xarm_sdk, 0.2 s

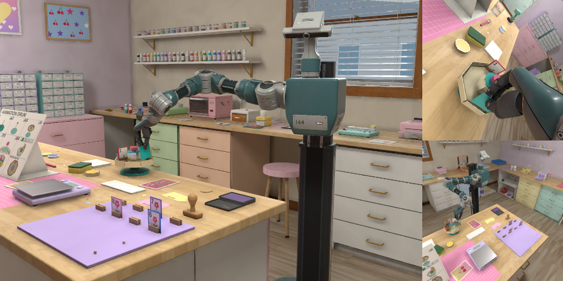R 275 -647 131, -15 -4 -99, -16 -99 6, 0, tips 15 40 124, 24 53 125, 7 51 125, -10 43 56, -22 41 51. Base. Camera 1744 473 459, -87 -47 -16, -48 88 0
arm.set_servo_cartesian([274.7, -647.1, 130.8, 176.3, 8.3, -9.5])
arm.set_gripper_position(0)
arm.move_thumb(15.4, 39.8, 124.0)
arm.move_index(23.9, 52.5, 125.3)
arm.move_middle(6.7, 51.5, 125.4)
arm.move_ring(-10.1, 42.6, 55.8)
arm.move_little(-21.8, 41.4, 50.6)
base.move(0.0, 0.0, 0.0)

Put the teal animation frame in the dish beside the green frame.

arm.set_servo_cartesian([274.3, -646.2, 121.0, 176.2, 8.3, -9.4])
arm.move_thumb(17.2, 53.7, 118.8)
arm.move_index(21.8, 45.8, 122.3)
arm.move_middle(5.1, 44.2, 121.5)
arm.move_ring(-10.2, 42.8, 55.4)
arm.move_little(-21.5, 41.4, 50.6)
base.move(-0.1, 0.0, 0.0)
